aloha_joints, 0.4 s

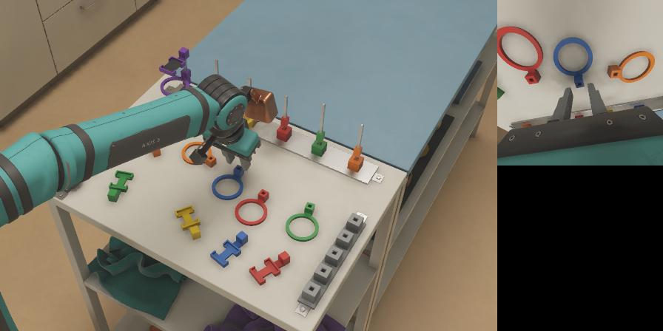R joints -9 -4 111 4 58 -14, 653 107 45, 24 9 -97, -37 93 0, 29. Camera 101 -671 1089, 40 54 -74, 80 -60 -1
[-0.158, -0.065, 1.944, 0.066, 1.004, -0.248, 0.27]

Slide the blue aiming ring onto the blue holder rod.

[-0.158, -0.057, 1.972, 0.067, 0.968, -0.251, 0.27]
